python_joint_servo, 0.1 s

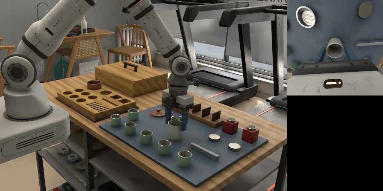R joints 42 37 106 0 37 -40, 452 -347 71, 0 0 -100, -3 -100 0, 64. Torso joints 504. Base. Camera -321 -987 554, 64 68 -35, 73 -68 2
arm.servo_j([0.725, 0.654, 1.851, -0.001, 0.640, -0.698])
arm.gripper.move(0.064)
torso.move(0.504)
base.move(0.000, 0.000, 0.000)

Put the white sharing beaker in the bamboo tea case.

arm.servo_j([0.724, 0.671, 1.854, 0.000, 0.620, -0.698])
